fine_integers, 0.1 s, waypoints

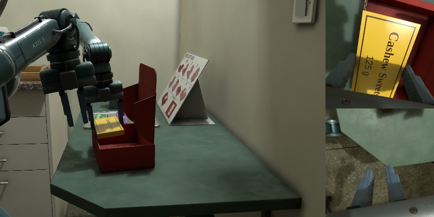R 378 -220 982, 16 2 -99, 97 15 16, 21. L 435 21 904, 10 3 -99, 98 15 10, 75. Base. Camera 467 -985 1185, 13 96 -23, 99 -13 1
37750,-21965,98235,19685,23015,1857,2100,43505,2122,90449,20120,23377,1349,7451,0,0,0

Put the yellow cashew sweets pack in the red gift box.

37732,-21946,98252,19711,23047,1842,2100,44766,1145,90325,20035,23307,1373,6867,24,-37,1
